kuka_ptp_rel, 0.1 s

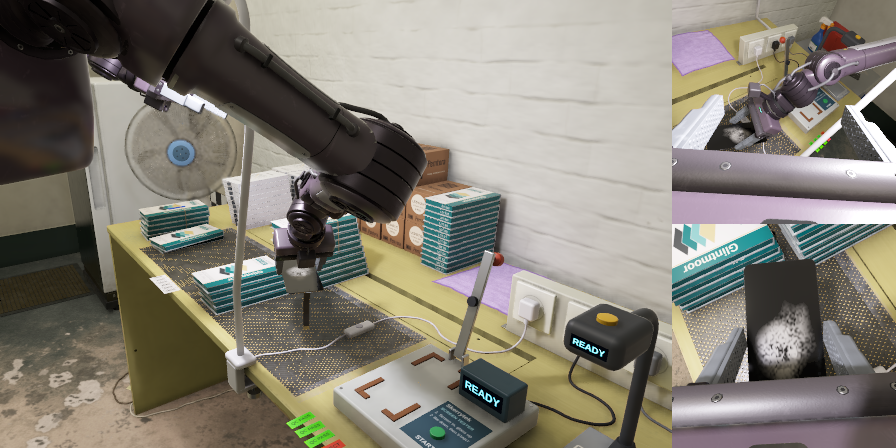R joints 46 35 -74 81 -29 -18 -118, 582 -53 889, 46 45 -77, 70 -71 0, 71. L joints 32 55 -24 120 -56 9 -105, 478 62 1208, 28 -87 -41, -91 -38 18, 110. Torso joints 864. Camera -216 -628 1310, 81 49 -32, 52 -85 0

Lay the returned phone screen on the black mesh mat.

R: PTP_REL {A1 1.58, A2 -3.67, A3 -1.00, A4 -4.88, A5 -0.76, A6 3.23, A7 -2.68}
R: GRIP(66.8)
